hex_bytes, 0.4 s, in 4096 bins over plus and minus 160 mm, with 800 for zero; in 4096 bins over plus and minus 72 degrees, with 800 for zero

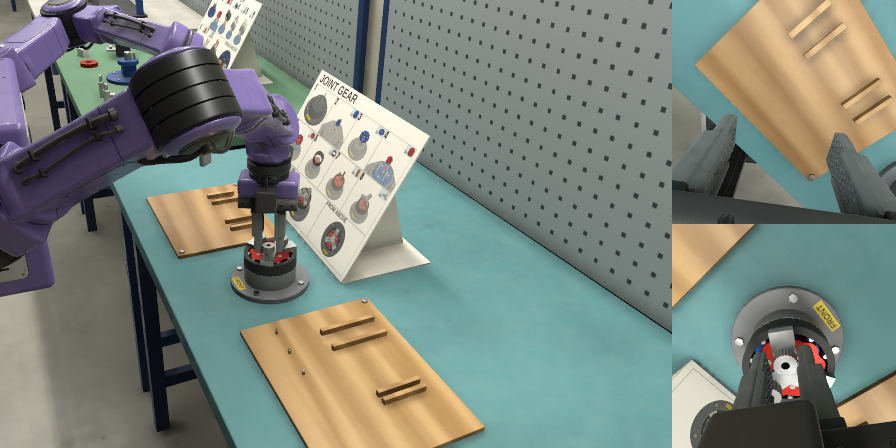R -83 547 917, 0 100 0, -100 0 3, 25. L -268 499 1159, 0 100 0, 92 0 -39, 76. Base. Camera 1490, 3 48 88, 100 -6 0

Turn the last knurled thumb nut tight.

8008008008027FD249BD2800800800800800800306800800800
